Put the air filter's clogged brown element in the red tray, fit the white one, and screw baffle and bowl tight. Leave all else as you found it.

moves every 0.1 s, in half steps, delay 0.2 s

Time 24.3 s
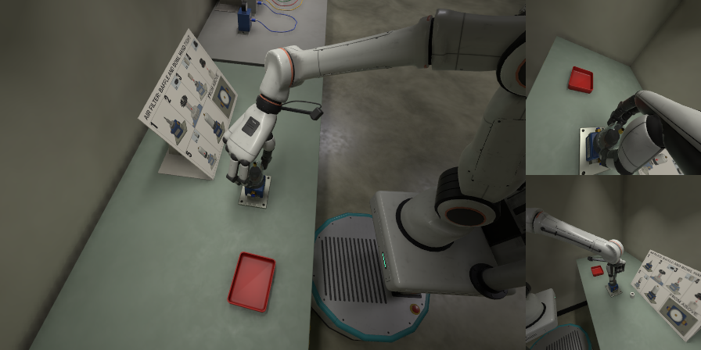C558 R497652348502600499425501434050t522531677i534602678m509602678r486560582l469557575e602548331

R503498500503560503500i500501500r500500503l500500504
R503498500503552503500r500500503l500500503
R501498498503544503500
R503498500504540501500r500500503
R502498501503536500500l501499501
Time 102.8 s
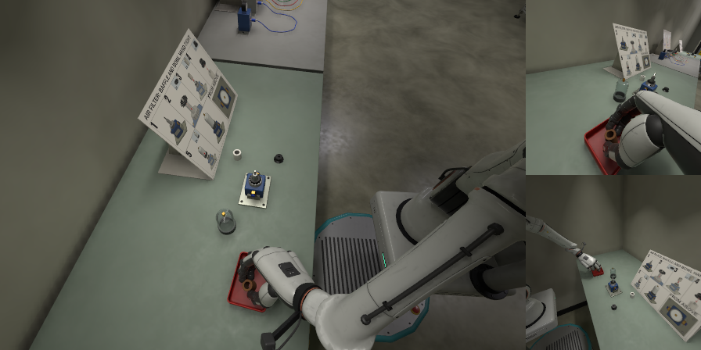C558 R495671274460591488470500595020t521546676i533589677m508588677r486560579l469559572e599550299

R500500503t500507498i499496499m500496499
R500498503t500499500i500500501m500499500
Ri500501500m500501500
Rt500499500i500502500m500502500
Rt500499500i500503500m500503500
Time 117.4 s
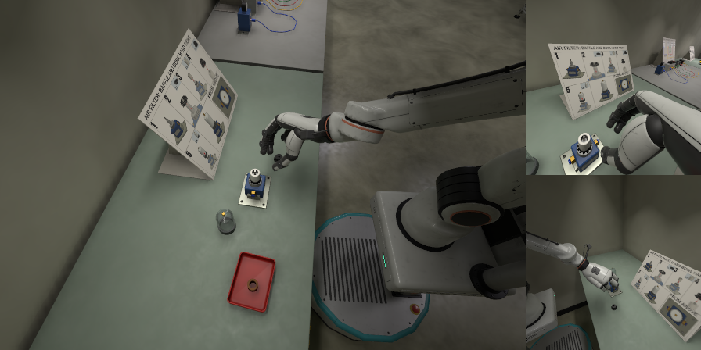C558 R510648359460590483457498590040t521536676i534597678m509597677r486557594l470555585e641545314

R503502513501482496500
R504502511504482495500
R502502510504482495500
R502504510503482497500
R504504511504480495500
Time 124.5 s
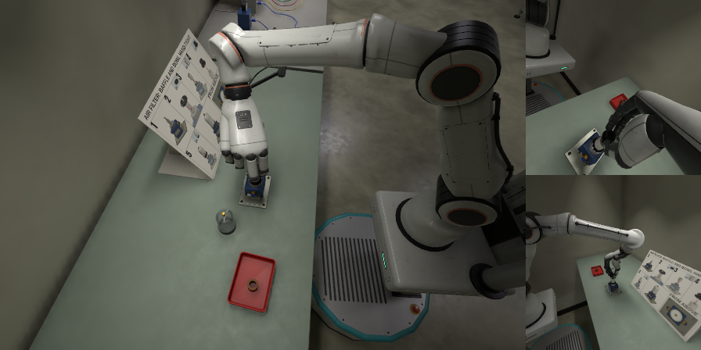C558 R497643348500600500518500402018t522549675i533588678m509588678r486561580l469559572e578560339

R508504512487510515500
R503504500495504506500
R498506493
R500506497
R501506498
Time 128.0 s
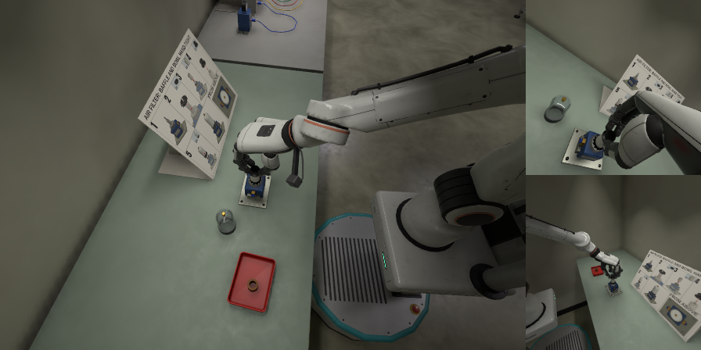C558 R498646347498599510410493544018t523549675i534588677m508588677r486561580l469559572e626543319

R499504502498570499500
R499504502498582499500
R497504503498594499500
R497502503497598500500
R497502503497602500500
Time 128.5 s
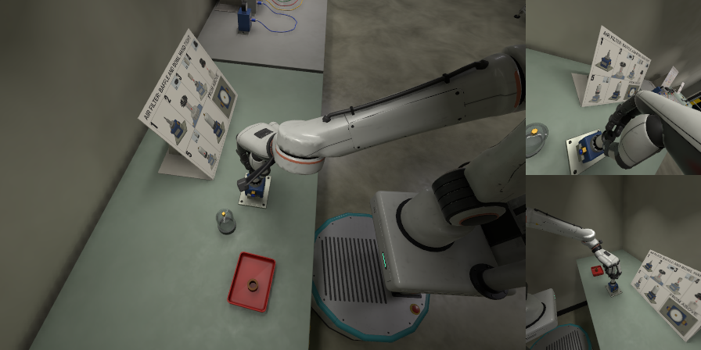C558 R498646347502600507447495585018t523548675i534588677m508587677r486561580l469559572e614544318

R497502503497606500500
R497502503499606502500
R499502502499604502500
R499502502500606503500t501509498i499499500
R499502504500606503500
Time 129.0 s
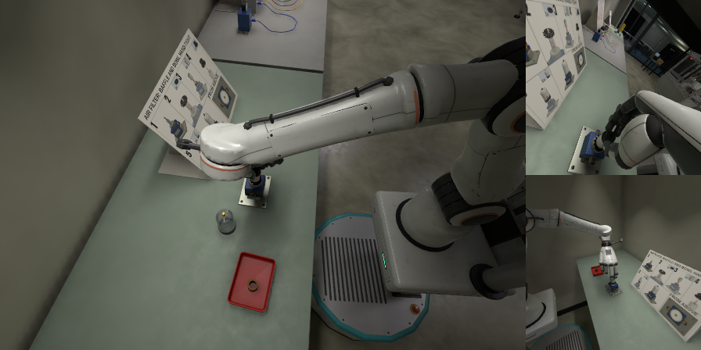C558 R497646347502600501549498587018t522547675i534587677m508587677r486561580l469559572e586553317

R499502504499604502500
R499502504497604500500
R499502504499606502500
R499502504499604502500
R501500506497594500500
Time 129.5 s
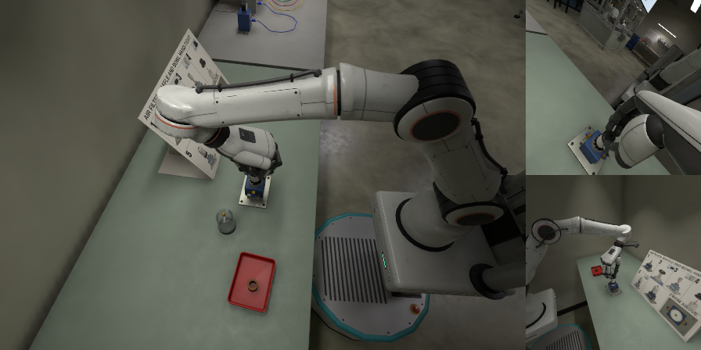C558 R496646348500600501600500506018t522548676i533588678m508588677r486561580l469559572e566567325

R501496506497586500500
R502494504499580502500
R503492503500572503500
R503492503500546503500
R502492501497516503500
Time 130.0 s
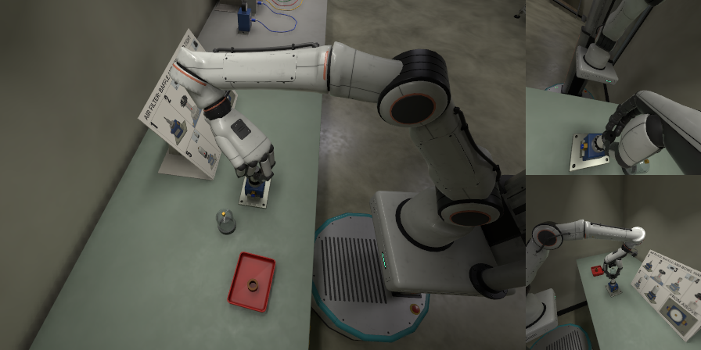C558 R496647348501600501571500430018t522549675i533588678m508589677r486561580l469559572e565569336

R502494501
hold
R503494500t501505499m500495498
R504498498502498501500t500502500i500499500m500498500
R505500497500496500500t500499500i500501500m500501500
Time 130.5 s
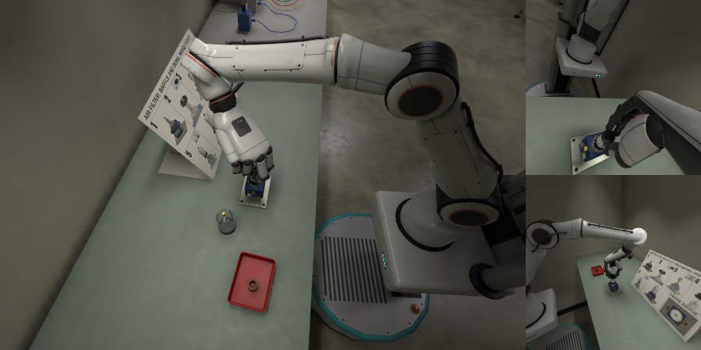C558 R496646348500600500561500421019t522549675i533589678m508589677r486561580l469559572e568567338

R507500498500494500500i500502500m500502500
R504500498500492500500t500499499i500503500m500504500
R501500498500484500500t500499499i500503500m500504500
R503500500500472500500t500499500m500502500
R503500500500450500500
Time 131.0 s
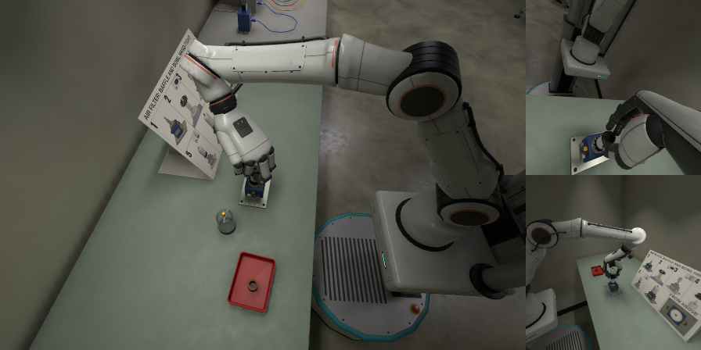C558 R497646348500600500566500425024t522545676i533591678m508591677r486561580l469559572e568567338

R501500498500428500500
R500502497501416498500
R503502497503410500500t500499500r500499502l500499502
R503500500503404500500t500497500r500499505l500498505
R504498501501396498500m501500500r501499505l500498504
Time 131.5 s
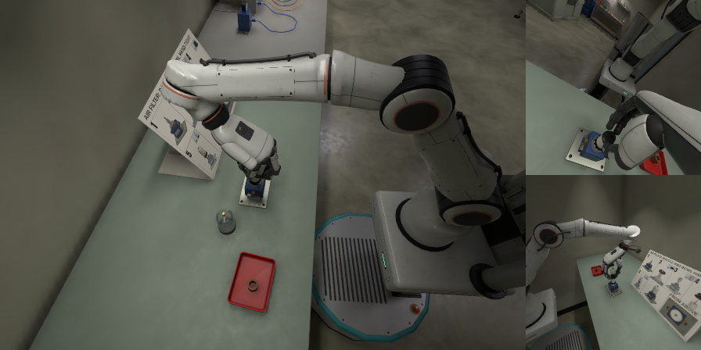C558 R497647348499600499597501476027t522544676i533592678m508593677r486561580l469559572e564569332

R503498500503392497500t500497500r500498509l501498507
R503498500503392500500l501500505
R503498500503394500500m500501500r499499507l500500504
R504498501502392501500r500500503l500500502
R503498500502394501500r500500502l500500502
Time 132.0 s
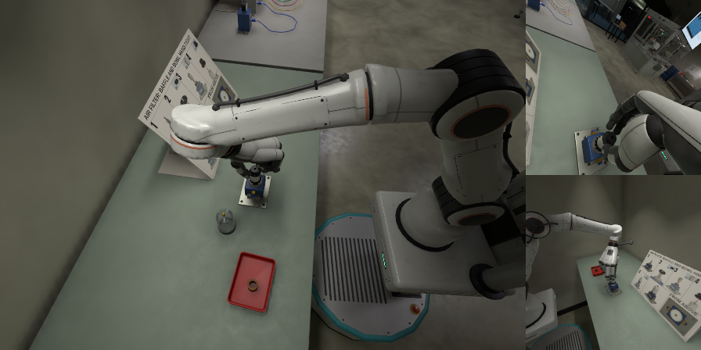C558 R497647348500600499574501568031t521540676i533592678m509593677r486557591l469557581e574560321

R503496500500396503500l501500502
R503496500500398503500l501499501
R503498500500402503500l501499501
R503498500500406503500
R503498500499408504500
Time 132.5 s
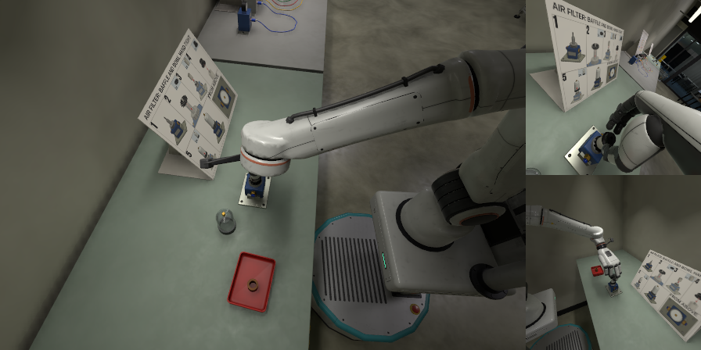C558 R497647348502600500484501599031t521540676i533592678m509593677r486557593l470556584e601547318

R504498498497416503500t500500501
R503498500497430503500
R502496501496442505500
R502496501496450505500
R502496501499458504500
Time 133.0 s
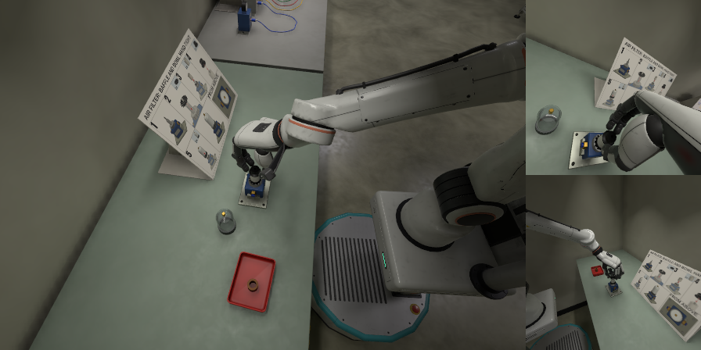C558 R497647348502600500419501559031t521540677i533592678m509594677r486557593l470556584e620544319

R502498501499462504500
R502498501497466503500
R502498501497466500500
R502498501497466500500
R500500500499464502500
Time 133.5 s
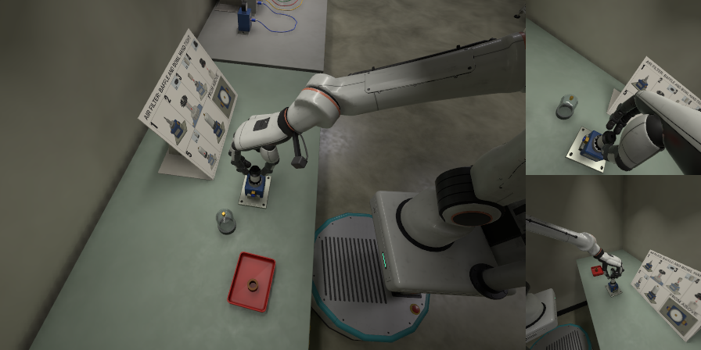C558 R497647348501600501403500524031t521540677i533592678m509594677r486557593l470556584e623544319

R499498502497462503500
R500498500496460502500
R502498501497454500500
R499498502497448500500
R499498502497444500500
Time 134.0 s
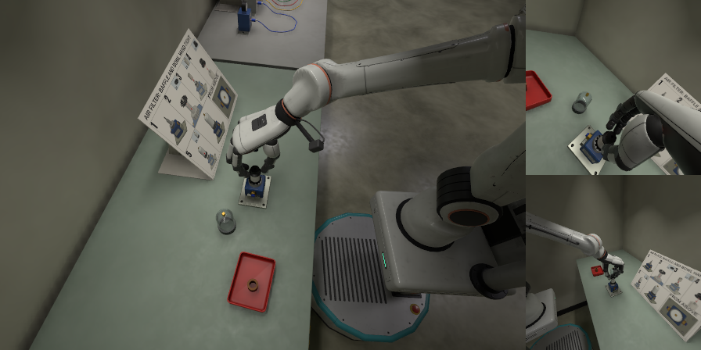C558 R497647348500600501401501487031t522540677i533592678m509594677r486557593l470556584e619544321

R500500500497434500500
R502500501497426500500
R500500503496418499500
R502498501496410499500
R502500501497404497500
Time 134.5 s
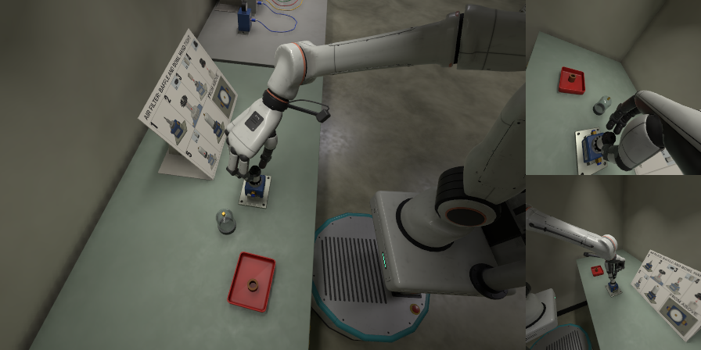C558 R497646348499600502427501432031t522540677i533592678m509594677r486557593l470556584e606546328

R500500500498406496500
R499502502498438496500
R500500500498478496500
R503498500498496496500
hold
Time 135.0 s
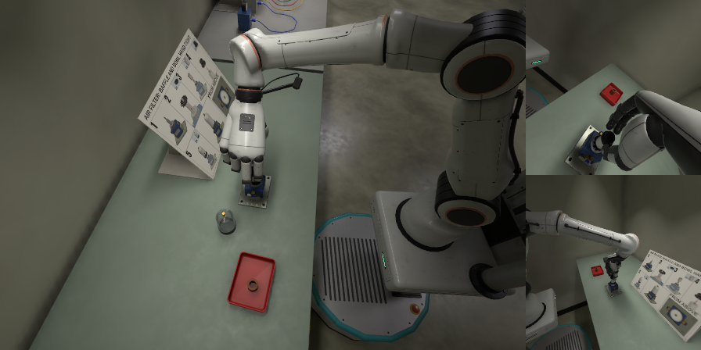C558 R497647348499600501492501400031t522540677i533592678m509594677r486557593l470556584e586555338

hold
R503500500500504500500t500502499i500499500m500499500
R503498500500506500500t500506499i500493500m500494500
R503498500500506500500t500505500i500496500m500490500
R503500500500508500500i500495500m500496500
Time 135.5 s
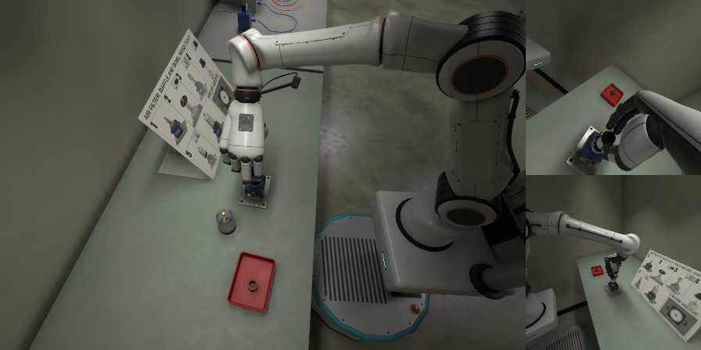C558 R497647348500600500491500400029t522541676i533592678m509593677r486557593l470556584e584556338

R503500500500520500500t500497500i500495500m500496500
R503498500500536500500t500503499i500499499m500499499
R503498500502562501500t501506498i500499499m500498499r500500497l500500498
R503498500502582501500r500500496l501500496
R504498498502590501500i500498500m500498500r500500496
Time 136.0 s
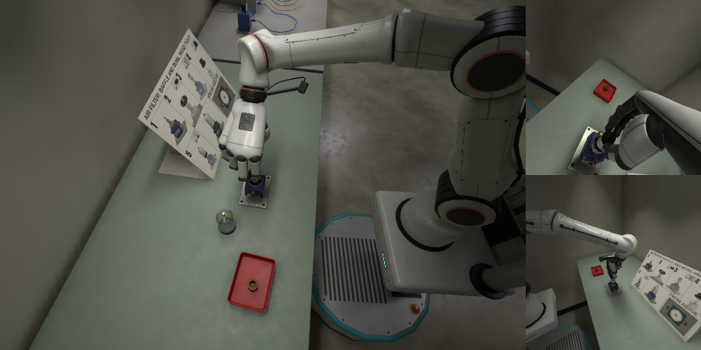C558 R497647348501600500474500403021t521543676i534585678m509586678r486557593l470556584e588554337

R504498498500588503500r500500496l501501497
R504498498502582504500m500498499r500501497l500501497
R504500498503574503500t501505499r500501497
R504500498503564503500
R504500498504556501500
